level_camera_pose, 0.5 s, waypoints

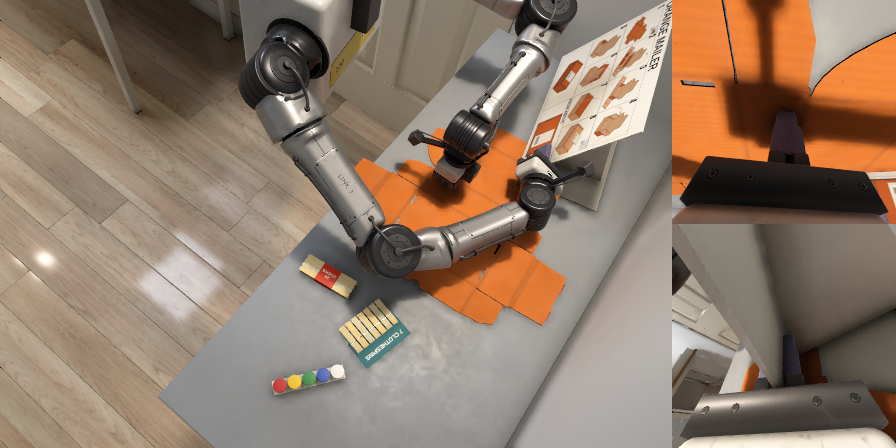R 519 970 706, 37 16 92, 77 50 -40, 3. L 312 1018 655, 3 100 1, 64 -2 77, 0. Base. Camera 1893, 5 88 47, 100 -6 0
R630742427537516592577550460003 L578755414503600501564498577000 B500500500

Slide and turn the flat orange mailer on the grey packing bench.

R633743430541518590575550456000 L575760415500600500564500577000
